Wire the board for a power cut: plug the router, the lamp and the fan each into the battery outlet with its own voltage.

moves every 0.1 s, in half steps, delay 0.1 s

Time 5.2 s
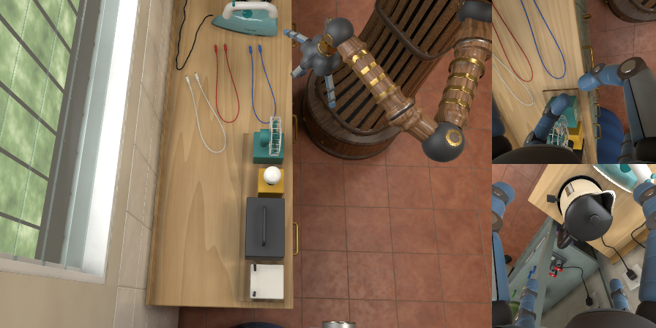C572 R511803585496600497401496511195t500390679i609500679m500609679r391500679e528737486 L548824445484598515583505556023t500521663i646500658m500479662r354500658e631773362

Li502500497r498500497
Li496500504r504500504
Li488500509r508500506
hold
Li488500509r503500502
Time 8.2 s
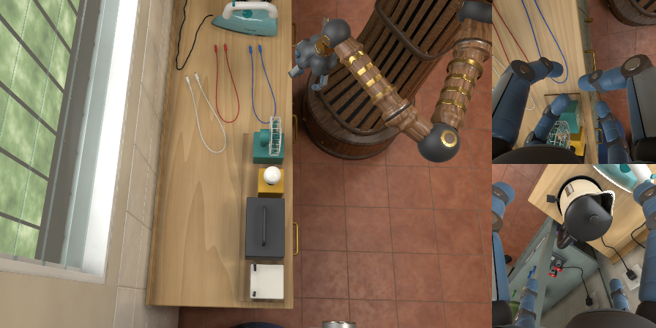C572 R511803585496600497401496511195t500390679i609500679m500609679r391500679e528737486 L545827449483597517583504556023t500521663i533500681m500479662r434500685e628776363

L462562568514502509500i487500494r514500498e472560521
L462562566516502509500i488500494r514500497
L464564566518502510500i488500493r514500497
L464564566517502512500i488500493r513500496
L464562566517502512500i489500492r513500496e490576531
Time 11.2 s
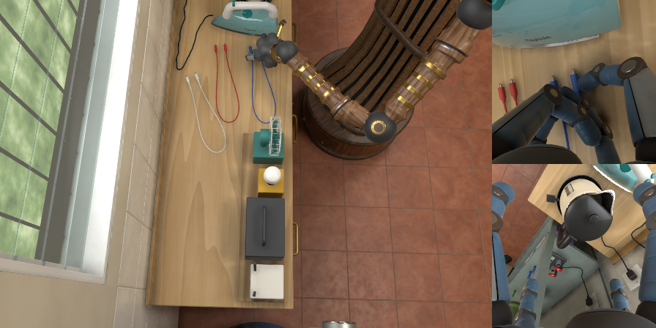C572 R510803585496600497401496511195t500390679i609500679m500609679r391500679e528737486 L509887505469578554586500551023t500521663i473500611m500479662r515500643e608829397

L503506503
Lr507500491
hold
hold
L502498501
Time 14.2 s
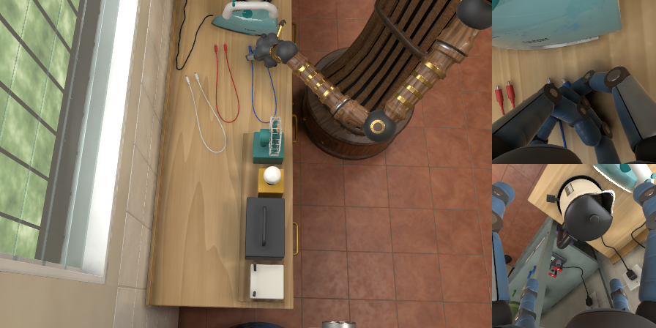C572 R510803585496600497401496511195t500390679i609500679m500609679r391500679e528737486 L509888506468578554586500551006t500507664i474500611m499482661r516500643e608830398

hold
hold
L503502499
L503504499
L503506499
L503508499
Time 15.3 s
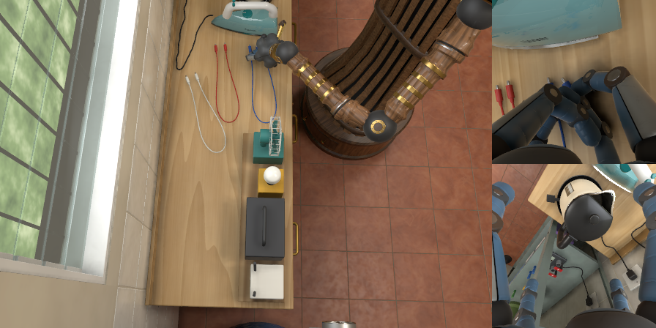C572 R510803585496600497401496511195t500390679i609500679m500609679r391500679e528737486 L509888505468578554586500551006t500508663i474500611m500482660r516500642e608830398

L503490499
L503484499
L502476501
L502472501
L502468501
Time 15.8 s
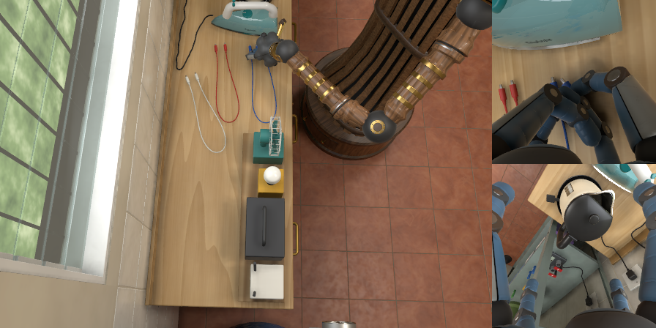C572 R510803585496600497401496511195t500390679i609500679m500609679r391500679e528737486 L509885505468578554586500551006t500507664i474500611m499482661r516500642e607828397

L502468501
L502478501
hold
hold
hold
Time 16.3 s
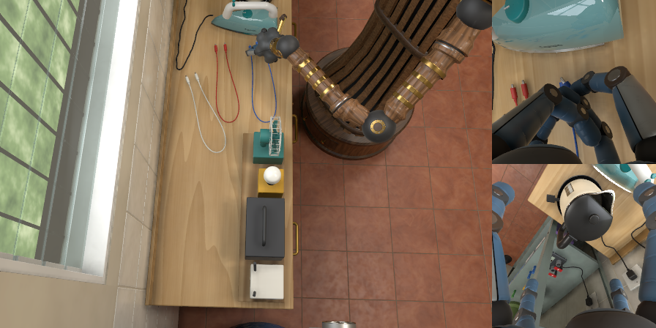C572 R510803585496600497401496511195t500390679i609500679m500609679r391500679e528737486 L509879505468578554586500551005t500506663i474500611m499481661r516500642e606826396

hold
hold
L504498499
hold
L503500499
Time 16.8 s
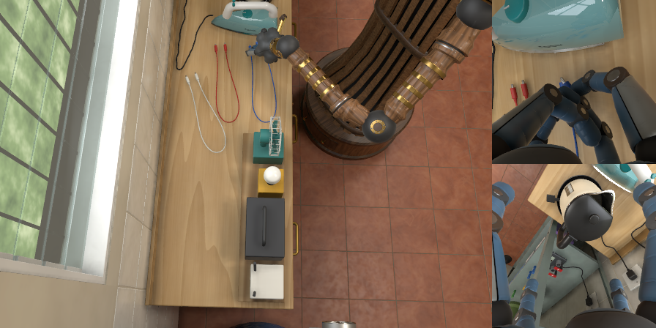C572 R510803585496600497401496511195t500390679i609500679m500609679r391500679e528737486 L509879505468578554586500551006t500507663i474500611m499482661r516500642e606826396

L503500499
hold
L505496497
L509482484500496500500e507488485
L517468466500490500500
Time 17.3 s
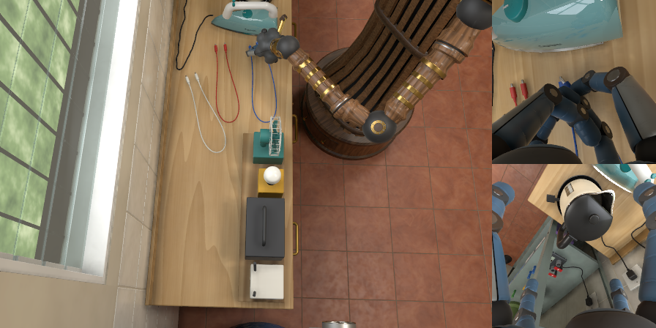C572 R510803585496600497401496511195t500390679i609500679m500609679r391500679e528737486 L509879505468578554586500551006t500507664i474500611m499481661r516500642e607826395

L529464440498484499500
L540468420498480499500e564498451
L545472411500480500500e575498448
L549476411501480498500e580498452
L551480413499480497500e583498457
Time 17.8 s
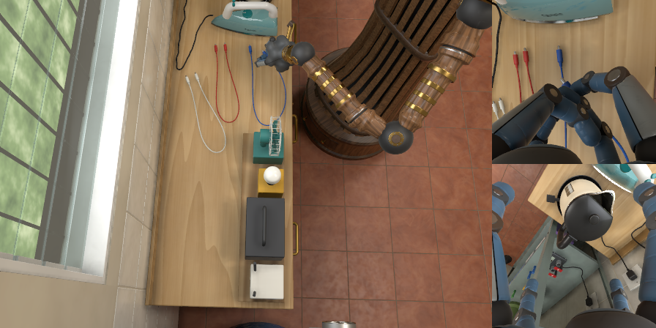C572 R510803585496600497401496511195t500390679i609500679m500609679r391500679e528737486 L517871488460578548577501563005t500506663i474500611m499481661r516500642e621825384

L551484413499480497500e584498461
L551486413499480497500e587496464
L549488419499482497500e581494471
L530492451499490497500
L511498485
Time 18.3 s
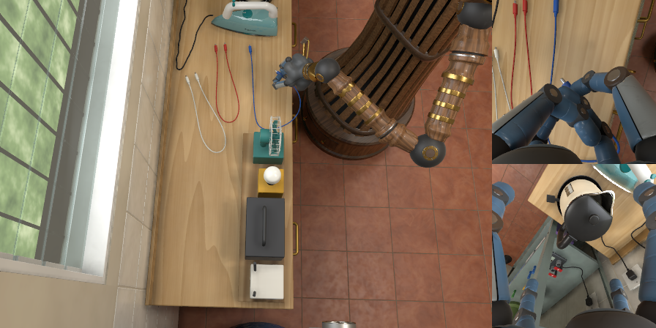C572 R510803585496600497401496511195t500390679i609500679m500609679r391500679e528737486 L530867464453579539564500577006t500507663i474500611m499481661r516500642e645825374

hold
hold
hold
hold
L512496483498496499500
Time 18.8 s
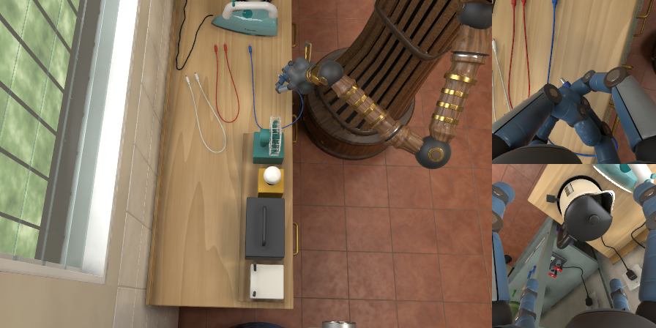C572 R510803585496600497401496511195t500390679i609500679m500609679r391500679e528737486 L531867462453579539563500578006t500507664i474500611m499481661r516500642e647824373

L524494464497490501500
L528492457499488502500
L531494455500488500500e549496490
L536494438499484497500e561492486
L544494422499480497500e577492489
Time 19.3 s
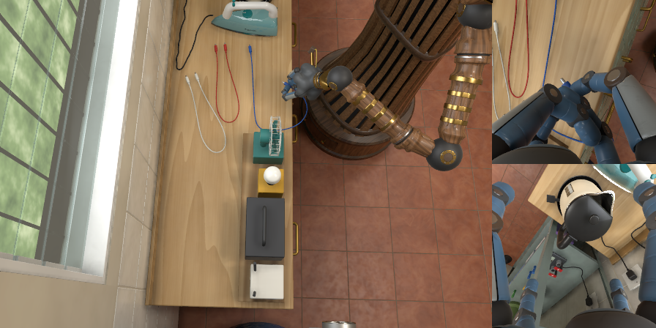C572 R511803585496600497401496511195t500390679i609500679m500609679r391500679e528737486 L537865452450579534556500583005t500506663i474500611m499481661r516500642e658825372

L547496412498480499500e588492492
L545500411498478499500e587492498
L540504412499476497500e577494501
L533506410499476497500e568496505
L523512409499474497500e556500507
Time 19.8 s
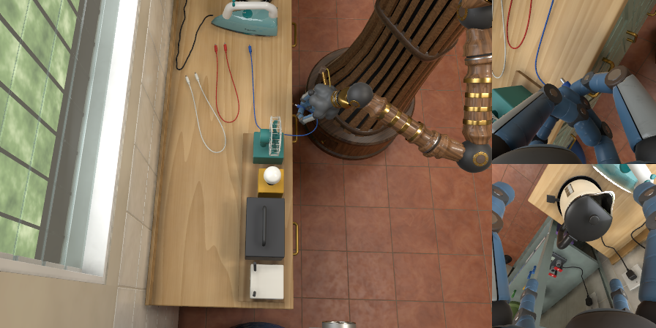C572 R511803585496600497401496511195t500390679i609500679m500609679r391500679e528737486 L548865428445580522538501592005t500506663i474500611m499481661r516500642e681823371

L514520408499472497500e543504509
L501526410499472497500
L489530415499474497500
L474532429499476497500
L463532444499478497500e467518504
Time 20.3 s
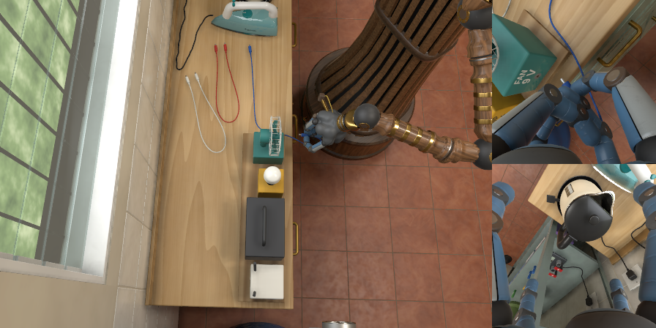C572 R511803585496600497401496511195t500390679i609500679m500609679r391500679e529737486 L551872402442581508514500599006t500507664i474500611m499481661r516500642e692825374

L458526466498486499500e460512500
L461518484
L478508497
L493500502
hold
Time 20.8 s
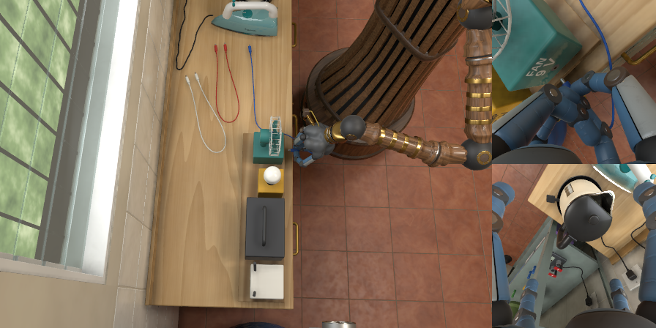C572 R510803585496600497401496511195t500390679i609500679m500609679r391500679e529737486 L541878393443582502504500600006t500506663i474500611m499481661r516500642e684828374

hold
hold
hold
L499498504
L498498506
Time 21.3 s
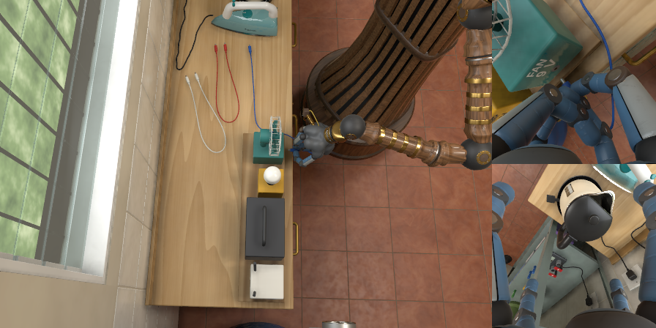C572 R511803585496600497401496511195t500390679i609500679m500609679r391500679e528737486 L541878393442582502504500600005t500506663i474500611m499481661r516500642e684828374

hold
hold
hold
L494502500499500496500
L484506499501500492500
L479504500501500492500
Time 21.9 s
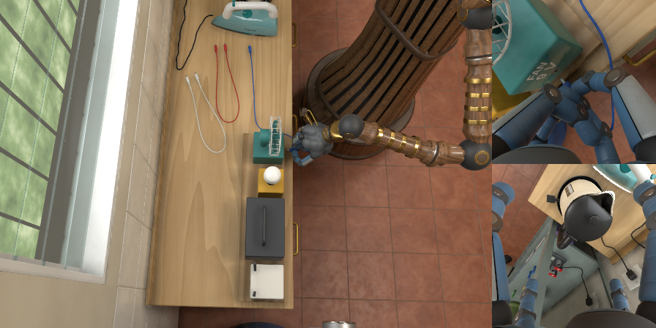C572 R511803585496600497401496511195t500390679i609500679m500609679r391500679e528737486 L540879393444583502504500600006t500507663i474500611m499481661r516500642e683828374

L481500500
L489496503
L495496503
L497498503499500502500
L495498503
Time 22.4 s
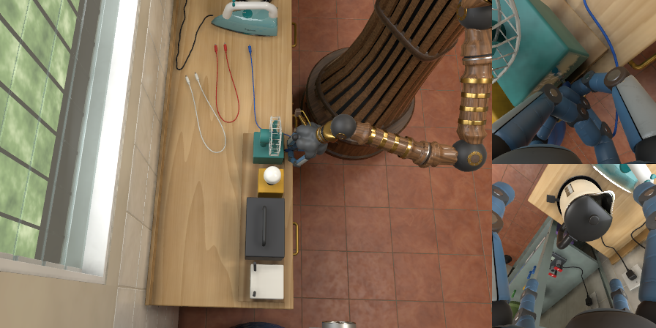C572 R511803585496600497401496511195t500390679i609500679m500609679r391500679e528737486 L536879393446584502504500600006t500506663i474500611m499481661r516500642e676827372

hold
hold
hold
L506500502
L514500502
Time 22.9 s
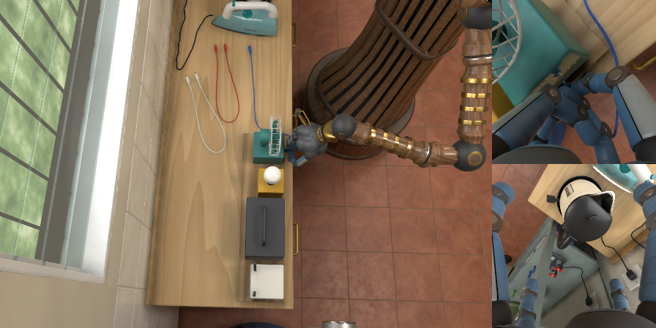C572 R511803585496600497401496511195t500390679i609500679m500609679r391500679e529737486 L536879393446584502504500600005t500506663i474500611m498481661r516500642e676827373

hold
hold
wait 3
L502498501
L504498501
L504498501e497492495
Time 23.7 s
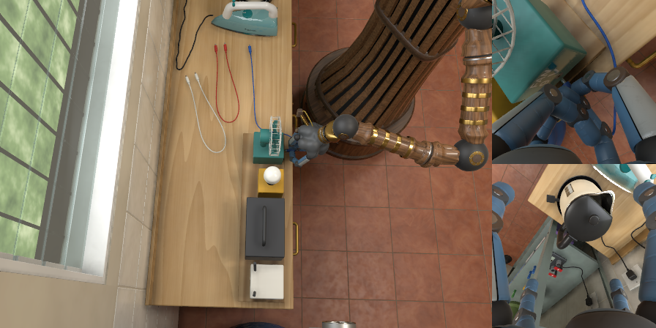C572 R511803585496600497401496511195t500390679i609500679m500609679r391500679e528737486 L538879393446584502504500600006t500507664i474500611m498481661r516500642e678827373

hold
hold
hold
L497494503499502502500
L496490507499504502500
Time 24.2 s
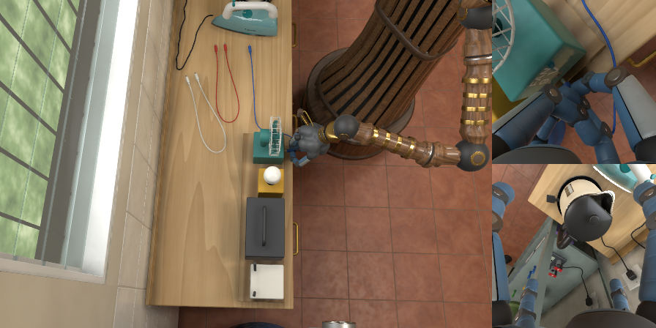C572 R511803585496600497401496511195t500390679i609500679m500609679r391500679e528737486 L538879393446584502504500600005t500506663i474500611m498481661r516500642e679827372

L494492505
L495496503
L495498503
L495498503
hold
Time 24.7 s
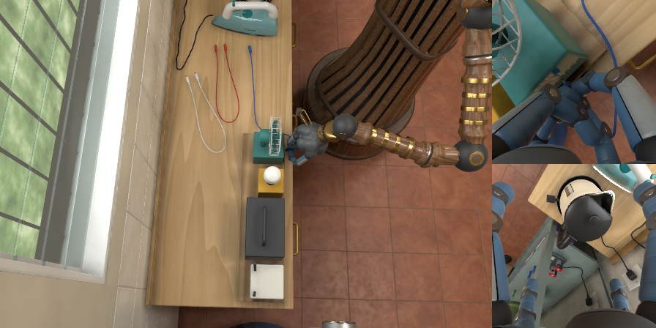C572 R511803585496600497401496511195t500390679i609500679m500609679r391500679e528737486 L536878393445584503506500600006t500507663i474500611m498482661r516500642e677826372

L496498501
hold
hold
L497498503
hold
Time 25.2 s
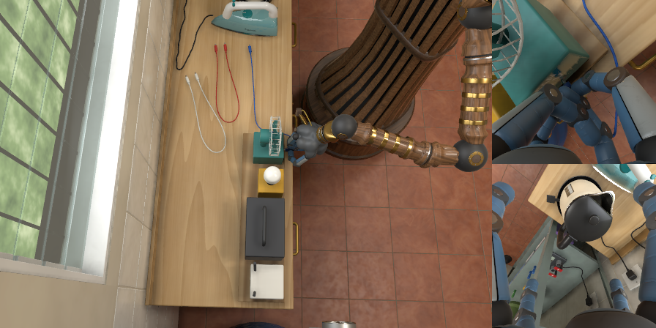C572 R511803585496600497401496511195t500390679i609500679m500609679r391500679e529737486 L536878393445584503506500600006t500507663i474500611m498481661r516500642e677826372

L499498504
L506498502
L514498502
hold
hold
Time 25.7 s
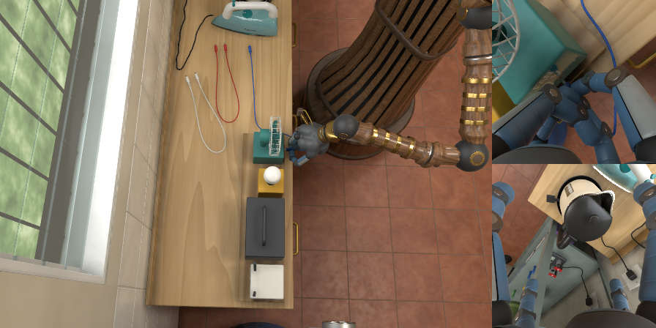C572 R510803585496600497401496511195t500390679i609500679m500609679r391500679e528737486 L538878393445584503506500600005t500506664i474500611m498481661r516500642e678826372

hold
L501498503
hold
L499498502
L495500503501500498500
L495500503
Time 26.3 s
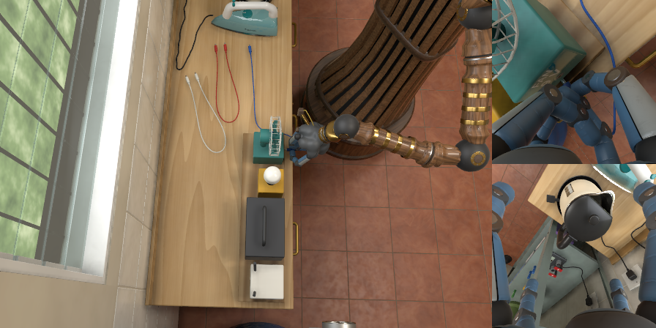C572 R511803585496600497401496511195t500390679i609500679m500609679r391500679e528737486 L538878393445584503506500600006t500507664i474500611m498482661r516500642e679826372

L496498501
L497498501
L497498503
L495498503
hold
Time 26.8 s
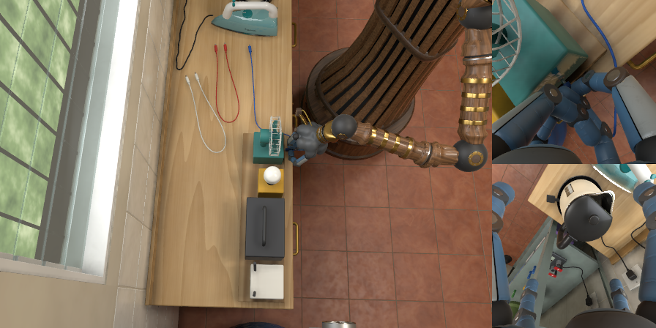C572 R511803585496600497401496511195t500390679i609500679m500609679r391500679e528737486 L536878393446584503506500600006t500507664i474500611m498482661r516500642e677826372

L497498501
hold
hold
L506498502
L514498502
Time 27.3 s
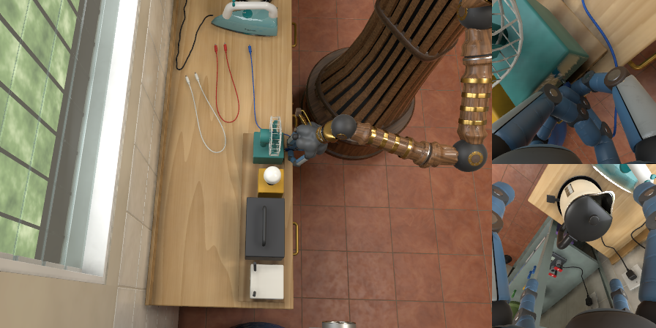C572 R511803585496600497401496511195t500390679i609500679m500609679r391500679e529737486 L536878393446584503506500600005t500507663i474500611m498482661r516500642e676826372

hold
L506498502
hold
hold
L497498501499502497500
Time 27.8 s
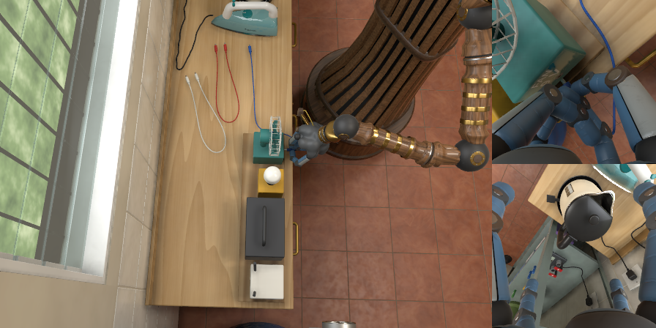C572 R511803585496600497401496511195t500390679i609500679m500609679r391500679e528737486 L538878393446584503506500600005t500506663i474500611m498482661r516500642e678827372

L495498503
L495498503
L495500503
hold
L497498503e489492494
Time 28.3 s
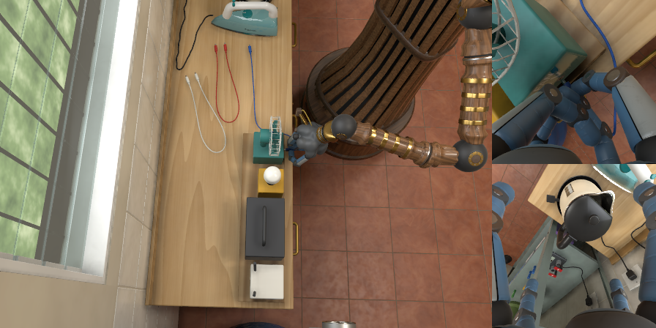C572 R511803585496600497401496511195t500390679i609500679m500609679r391500679e528737486 L537878393447585503507500600006t500507664i474500611m498482661r516500642e676826372

L495498503e489492494
Le490498499
hold
L499498502
hold
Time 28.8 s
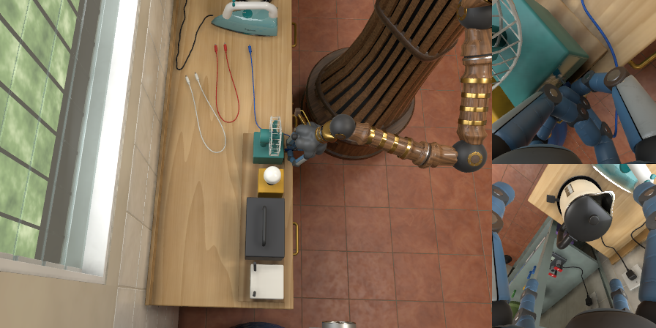C572 R511803585496600497401496511195t500390679i609500679m500609679r391500679e529737486 L536878393447585503506500600005t500507664i474500611m499481661r516500642e675825371

hold
L495498503
L491498503
L489498503
L486498504
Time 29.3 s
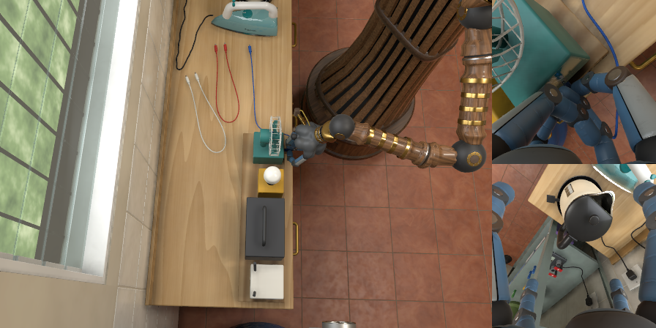C572 R511803585496600497401496511195t500390679i609500679m500609679r391500679e529737486 L535878393447585503507500600005t500506663i474500611m498481661r516500642e674825371

L486498504
L487498502
hold
L493498502
hold
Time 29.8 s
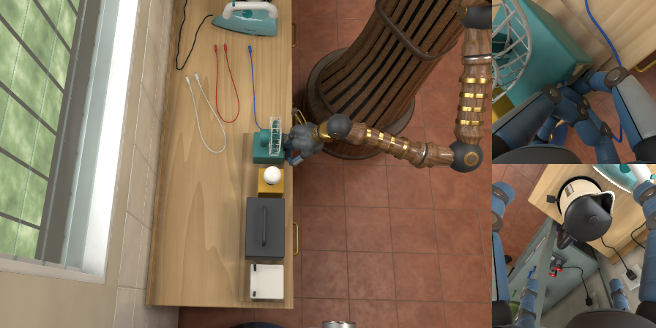C572 R511803585496600497401496511195t500390679i609500679m500609679r391500679e529737486 L533878393447585503507500600005t500508664i474500611m497483659r516500642e672825371

hold
L501498503
L506498502
hold
hold
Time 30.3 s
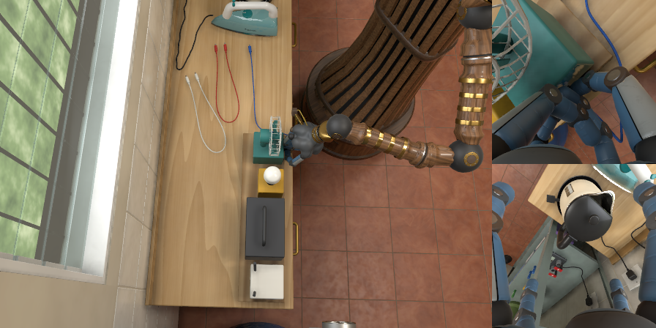C572 R511803585496600497401496511195t500390679i609500679m500609679r391500679e528737486 L533878393447585503507500600005t500507664i474500611m498483659r516500642e673825371

hold
Lt500510503m500494500
Lt500509502m502490506
Lt500509502m503490506
Lt500502502m502503501
Lt500498502m500506501
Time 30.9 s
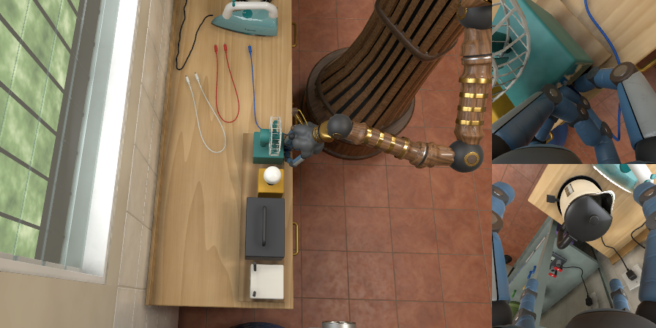C572 R511803585496600497401496511195t500390679i609500679m500609679r391500679e528737486 L533878393447585503507500600021t500515666i474500611m500475664r516500642e673825371

Lt500497503
Lt500498501m499506501
Lt500498497m500506500
Lt500499498m500506500
Lt500499498m500506500
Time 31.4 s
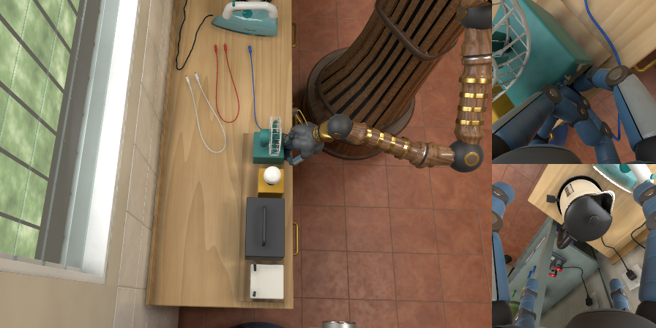C572 R511803585496600497401496511195t500390679i609500679m500609679r391500679e528737486 L533878393447585503507500600011t500513668i474500611m500483665r516500642e673825371

Lt500499498m500506500
Lm500506500
Lm500506500
L501502504
L501502504m501505500
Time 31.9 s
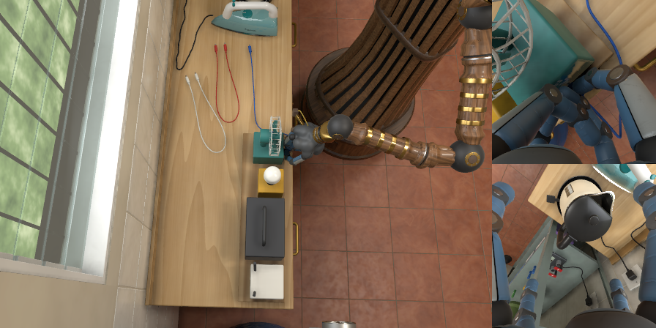C572 R511803585496600497401496511195t500390679i609500679m500609679r391500679e529737486 L534878393447585503506500600006t500511665i474500611m500486668r516500642e673825371

Lt500499498m500503501
Lt500500498m500500502
L500502506m499497503
Lt500499498m499494505
Lt500498497m498491505
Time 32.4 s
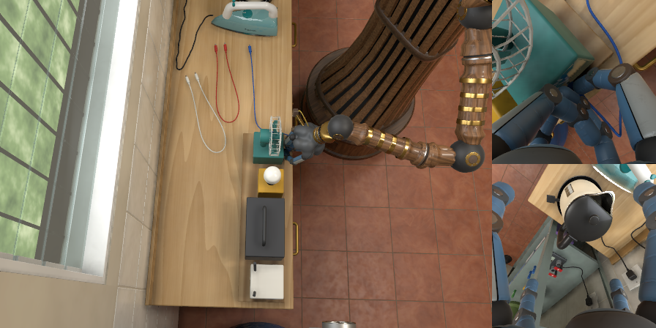C572 R511803585496600497401496511195t500390679i609500679m500609679r391500679e528737486 L534878392447585503506500600007t500512664i474500611m500486670r516500642e674825371

L500494500t500499501m499490505
L504488495t500500503m500492504
L506486495t500501504m501498502
L507486498t500501504m501501502
L513488500t500501503m501501501
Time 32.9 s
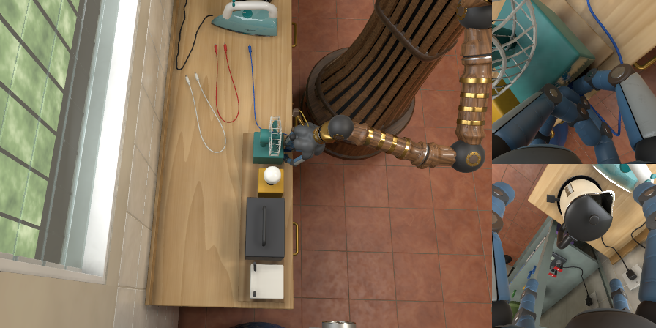C572 R511803585496600497401496511195t500390679i609500679m500609679r391500679e528737486 L534877392447585503507500600018t500511665i474500611m499474678r516500642e674824371

L516490501t500501503
L512492502t500501502
hold
Lt500500498
Lt500500498
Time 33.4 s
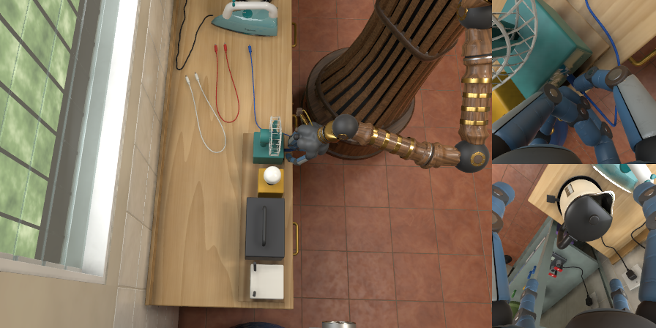C572 R511803585496600497401496511195t500390679i609500679m500609679r391500679e528737486 L537875392447585503507500600019t500513669i474500611m500475679r516500642e676824371

hold
Lt500499498
L505502506493496502500t500498498e496498499
L508506509484486503500
L511508512477480505500
